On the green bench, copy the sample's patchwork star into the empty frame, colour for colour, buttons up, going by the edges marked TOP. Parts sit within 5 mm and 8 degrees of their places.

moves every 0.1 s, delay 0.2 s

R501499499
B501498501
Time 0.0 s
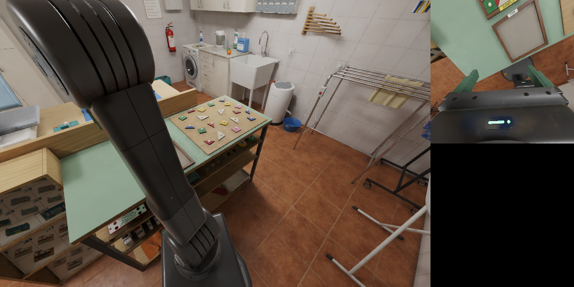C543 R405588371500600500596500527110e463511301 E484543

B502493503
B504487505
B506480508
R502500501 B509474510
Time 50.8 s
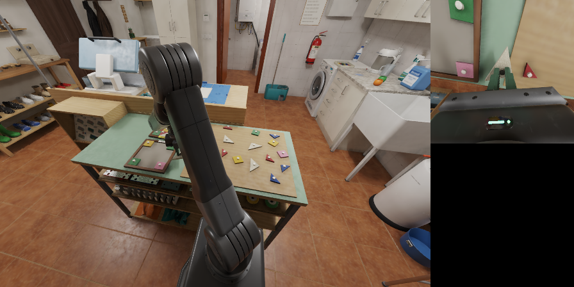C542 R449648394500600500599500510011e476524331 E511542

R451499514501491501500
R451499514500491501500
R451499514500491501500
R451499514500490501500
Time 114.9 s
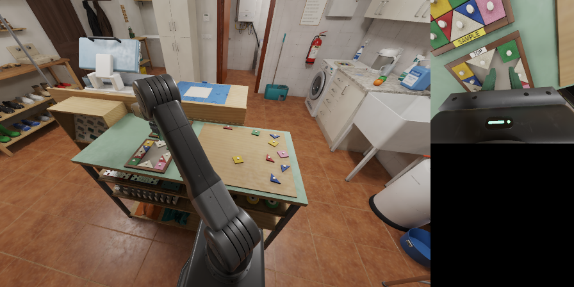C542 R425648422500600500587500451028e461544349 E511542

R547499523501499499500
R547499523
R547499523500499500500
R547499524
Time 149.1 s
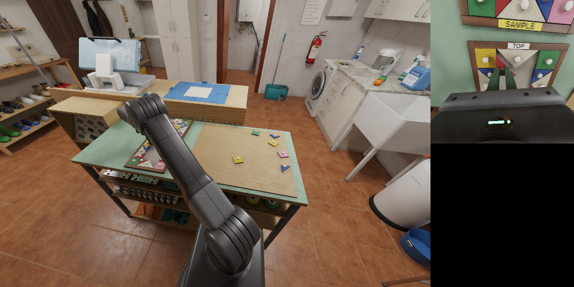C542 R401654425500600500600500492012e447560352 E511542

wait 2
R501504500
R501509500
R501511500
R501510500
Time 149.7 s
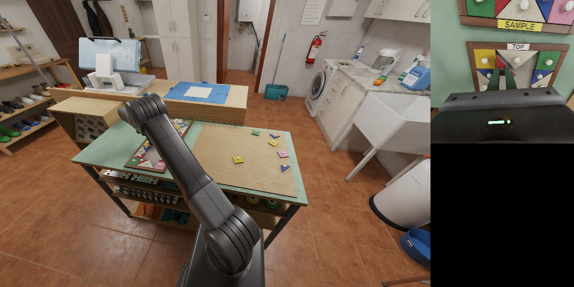C542 R402656426500600500600500492012e447560353 E511542

R501507501
R500505503
R499503502
R500502500
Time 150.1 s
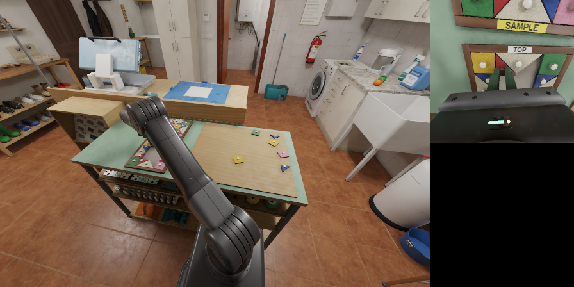C542 R401661427500600500600500492012e446564354 E511542

hold
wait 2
R500499499500500500516
hold
hold
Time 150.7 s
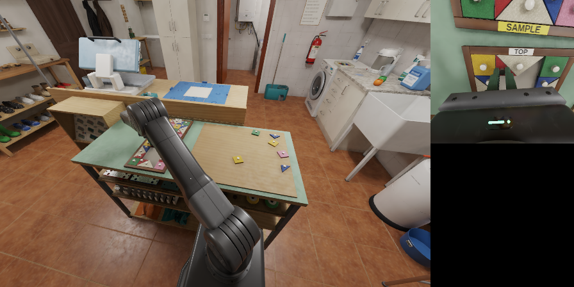C542 R401661427500600500600500492012e446564355 E511542

hold
hold
hold
R502486498
R506474498
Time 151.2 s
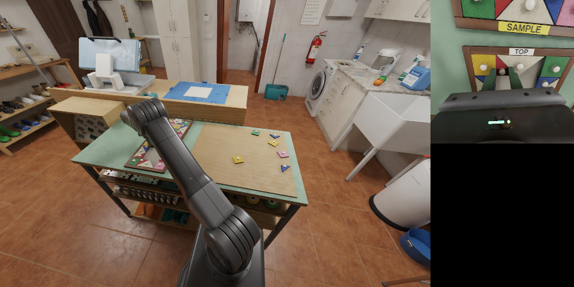C542 R401661427500600500600500492028e446565355 E511542

R521468495500499501500
R536471491500497500500
R547481488500496500500
R552493487500496500500
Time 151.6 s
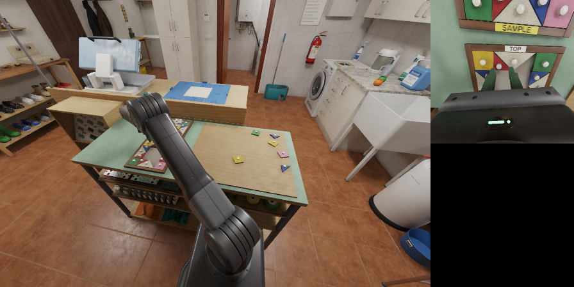C542 R407651426500600500600500493028e453553351 E511542

R554498486500495500500
R554498486500494500500
R554499486500494499500
R554499487500494499500
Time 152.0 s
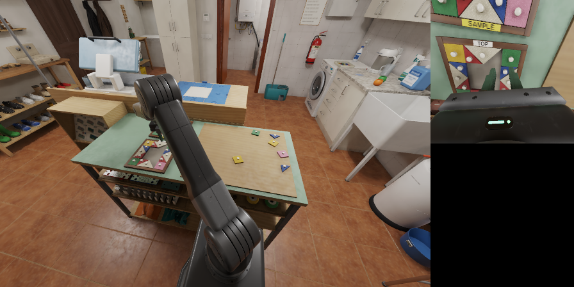C542 R430648420499600501600501501028e465540347 E511542

R554499487500494500500
R555499486499494500500
R554499486499494499500
R554499487500495499500
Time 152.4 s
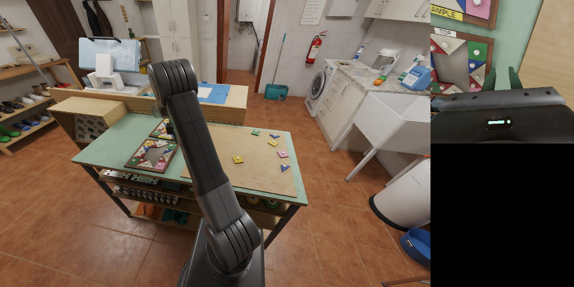C542 R453648415499600500599501510028e477532344 E511542

R554499487500495500500
R554499486500494500500
R554499486500494499500
R555499486500494499500
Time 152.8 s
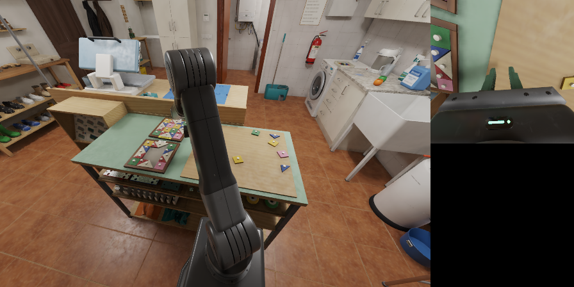C542 R477648409499600500598501518028e488526341 E511542

R555499487500494500500
R554500487500494500500
R554499486500494499500
R554499486500494499500
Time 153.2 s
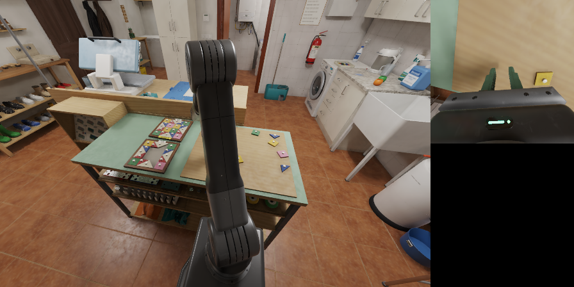C542 R498648404499600500596501527028e497523339 E511542

R554499487500494499500
R554500487500495499500
R554500487500495500500
R554499487500494500500
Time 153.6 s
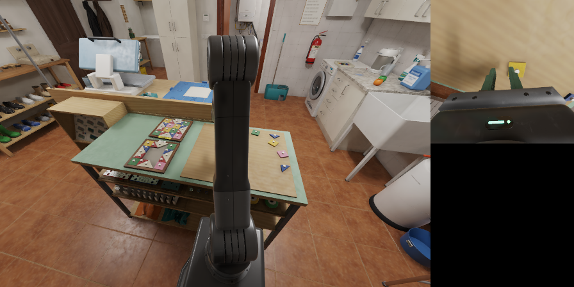C542 R522648399499600500593501536028e508521337 E511542

R554499487500494499500
R553499487500494499500
R553500487500494499500
R554500486500494499500
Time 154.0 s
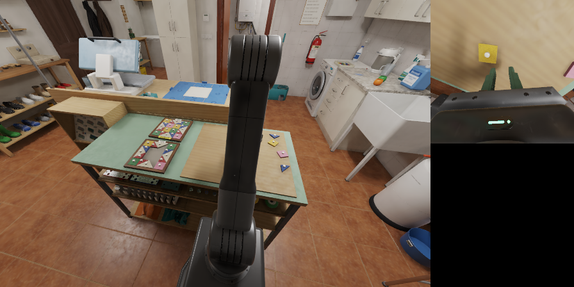C542 R545648393499600500590501544028e519521336 E511542

R554499486500495499500
R553499487500495499500
R552502487500496499500
R550504488500497499500
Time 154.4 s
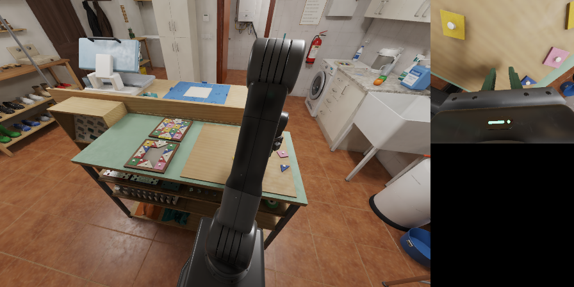C542 R569648387499600500586501551028e530523336 E511542

R537509491
R522514494
R509510497
R502502499
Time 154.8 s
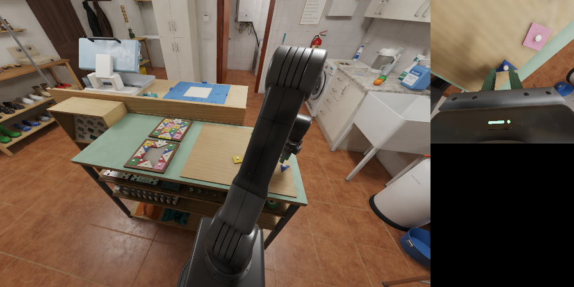C542 R590652382500600500583500555028e543528338 E511542

hold
R499499499500500500500
hold
R499500500
